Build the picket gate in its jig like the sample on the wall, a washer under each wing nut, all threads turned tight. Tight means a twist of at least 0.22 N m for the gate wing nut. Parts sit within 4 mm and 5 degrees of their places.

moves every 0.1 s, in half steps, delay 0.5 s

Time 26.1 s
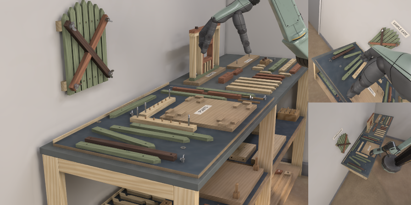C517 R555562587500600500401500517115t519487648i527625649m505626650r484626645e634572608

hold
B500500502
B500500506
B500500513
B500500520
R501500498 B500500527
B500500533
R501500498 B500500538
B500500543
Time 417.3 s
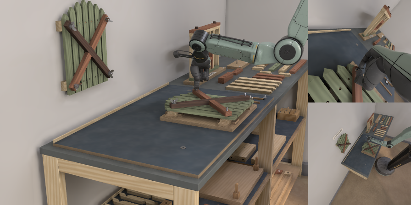C517 R544626704501600500510500600000t522543627i524570629m508552580r486550571e624575639

R499492502501442504500
R499496502500442502500
R499496502500442502500
R499498502499442502500
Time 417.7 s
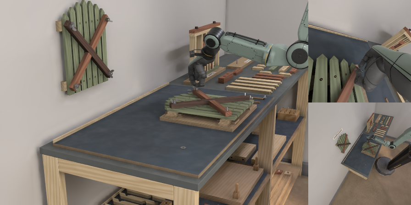C517 R543625704501600500459501591004t522539629i524574631m508551588r486548578e634577637

R498500500498444500500
R498500500500442500500
R498500500500438500500
R498500500498436500500
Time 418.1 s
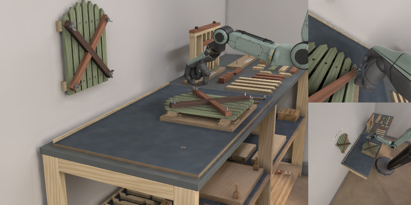C517 R543623704501600500423500564005t522539629i524574631m508552590r486549579e638578638

R498498500498434500500
R498500500500430500500
R498500500500424498500
R498500500500420498500
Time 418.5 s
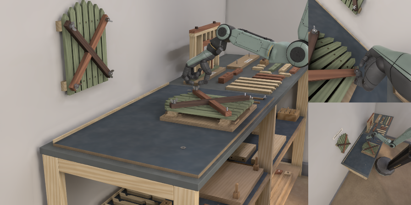C517 R543623704500600501403500525005t522539629i524574631m508552590r486549579e635577643

R498498500500416498500
R498500499498414499500
R497500497498414499500
R499498496500414498500
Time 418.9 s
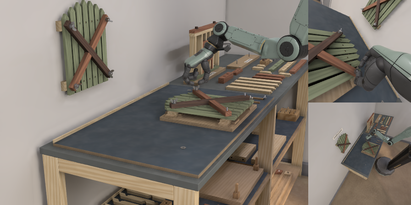C517 R542623704499600501403500474005t522539629i524574631m508552590r486549579e628573653

R500498498501416498500
R500498498501418498500
R500502498500436498500
R500512498500468498500
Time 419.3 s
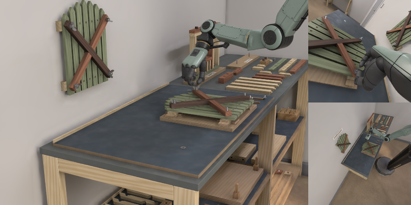C517 R542623704499600500437500422005t522539629i524574631m508552590r486549579e615563668

R501520498
R502520500502498500500
R500514500
hold
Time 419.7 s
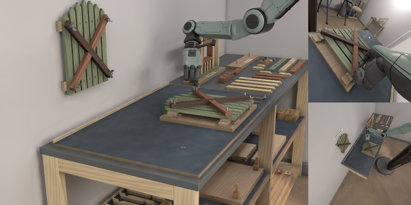C517 R542623704499600500496500400005t522539629i524574631m508552590r486549579e599549677

hold
hold
hold
R500500502500530500500
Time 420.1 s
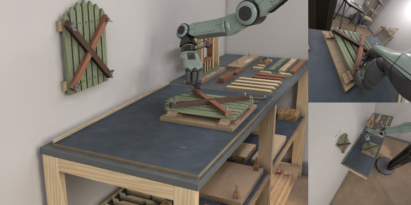C517 R542627703500600500511500401005t522539629i524574631m508552590r486549579e594543679

R500500502500560500500
R502502501500570500500
R502500501500574500500
R500500502500578502500
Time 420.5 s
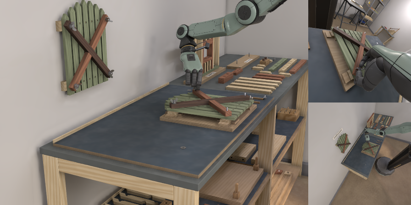C517 R542628703500600500511500401005t522539629i524574631m508552590r486549579e594542679

R500500502500582502500
R500502502500584502500
R501502504500586502500t505502499
R501502504500582502500t507502499
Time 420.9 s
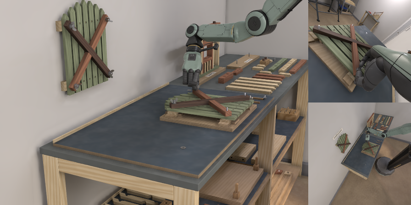C517 R542628704501600500469500405005t522539629i524574631m508552590r486549579e603552676

R501500504500554502500t508503499i499499499
R499500504500522502500t510504499
Rt511504499i499498499
R499500504t513505499
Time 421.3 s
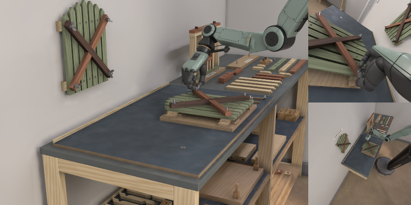C517 R542628704501600500420500440007t517537629i524575631m508552590r486549579e619566664

R499500504502500500500t513502499i498501500
R499500502502472500500t514501499i498502500
R499498502502438500500t514501499i498503500
R496494501500426500500t512500499i498503500
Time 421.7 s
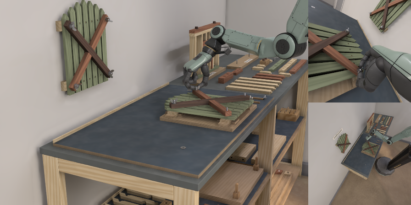C517 R542628704500600499406500467008t516537629i524575631m508552590r486549579e627572655

R496484499498432500500i498503500
R499474496500444500500t504501499i499501500
R501468496500464500500t497500500i500499500
R501472498500482500500t492499501i500499500
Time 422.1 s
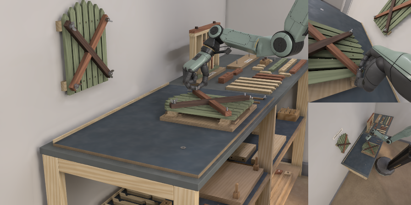C517 R542628704500600500412500452008t522536629i524575630m508552590r486549579e625571658

R500484500500492500500t490499501
hold
hold
hold
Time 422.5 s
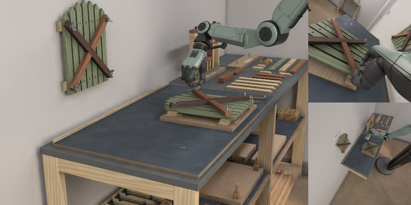C517 R542624704500600500444500417010t533536628i523579631m508552590r486549579e614562669

R500484508t500499500i500501500
R499472521500502500500
R499482544500512500500
R499502562500526498500t500499500
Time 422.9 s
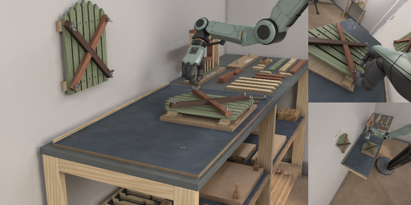C517 R542621704500600500449500414010t523536629i523578631m508552590r486549579e612560670

R500514568500540498500
R499518564500552500500
R500518558502556501500
R501518553502556501500
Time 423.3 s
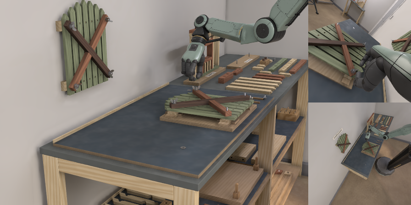C517 R542617707500600500448500415011t522535629i523579631m508552590r486549579e611559672

R499518552502558501500
R499518552502558500500
R500518551502556500500
R499516552502556501500
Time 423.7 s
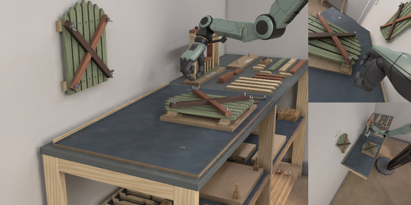C517 R542620722501600499423500436012t522534629i523579631m508552590r486549579e613557678

R498518550502558501500
R499518552502558501500
R499518556502556501500
R498520558502554501500
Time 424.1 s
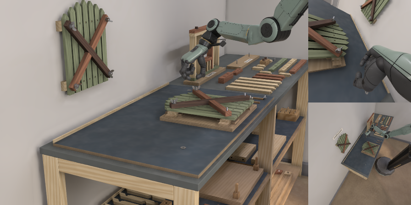C517 R542624733501600499403501474012t522534629i523579631m508552590r486549579e618560677

R499522560502548500500
R499524560502540500500
R497524546502522501500
R499522529504508501500
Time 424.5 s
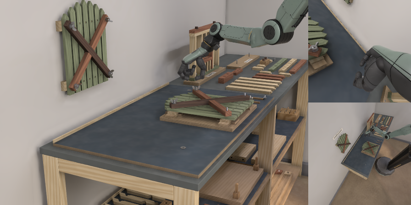C517 R541628745500600499401500517012t522534629i523579631m508552590r486549579e620562675

R501514514504502499500
hold
R500500498
hold
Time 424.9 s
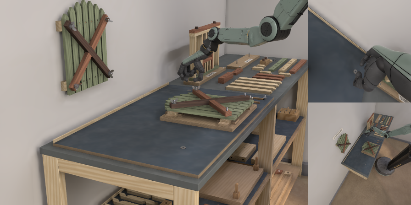C517 R541633758500600498412501547012t522534629i523579631m508552590r486549579e618559678

hold
hold
R498508499
R495516495
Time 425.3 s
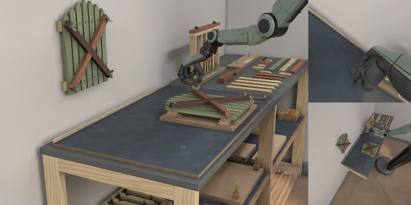C517 R541636760500600500413500549012t522534629i523579631m508552590r486549579e616556681

R492522494
R492524494
R495524495
R497522497
R500518498
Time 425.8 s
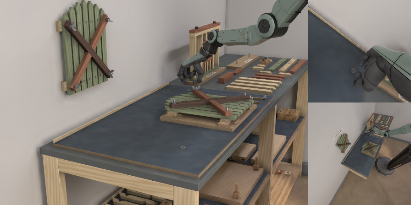C517 R541637760500600500413500549012t522534629i523579631m508552590r486549579e616556681

R500514498
hold
hold
Rt500502500i500499500
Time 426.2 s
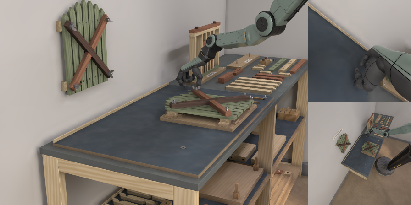C517 R540642759500600500413500549012t522534629i523579631m508552590r486549579e614554682

Rt500505500i500496500
hold
Ri501496500
Ri501496500
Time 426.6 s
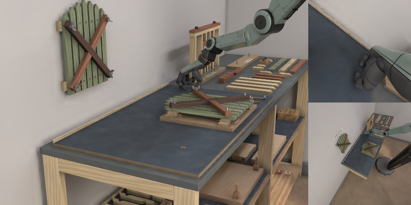C517 R539644759500600500413500549012t522534629i523578630m508552590r486549579e613553684

Rt500501500i501496501
R500502500t500501500i500496501
Rt500502500i500496501
Rt500503500i500495500
